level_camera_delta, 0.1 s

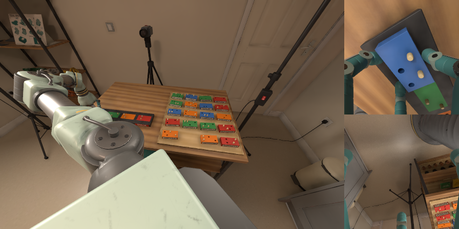R 380 281 -119, 0 100 0, -57 0 82, 142, tips 0 -82 147, 71 41 147, -71 41 147. L -512 533 554, 0 100 2, 15 -2 99, 60, tips 0 41 147, 30 -20 146, -30 -20 146. Base. Head 55 45. Camera 576, 0 71 71, 100 0 0

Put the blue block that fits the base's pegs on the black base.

R500500500500500500500 L514472497500499500511t500507500i507497500m493497500 B500500500
